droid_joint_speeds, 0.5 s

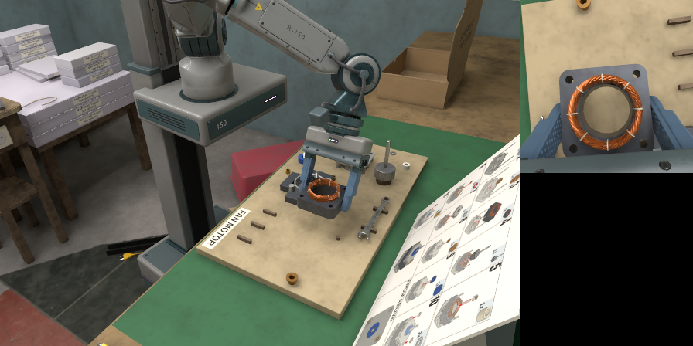R joints 51 56 58 104 -83 71 -50, 570 -190 90, 5 -43 -90, -100 -9 -1, 76. Torso joints 527. Camera 890 -704 545, -57 61 -55, 75 65 -5

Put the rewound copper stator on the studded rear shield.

[0.08, -0.29, 0.21, 0.46, 0.16, 0.01, 0.24, 0.41, 0.003]
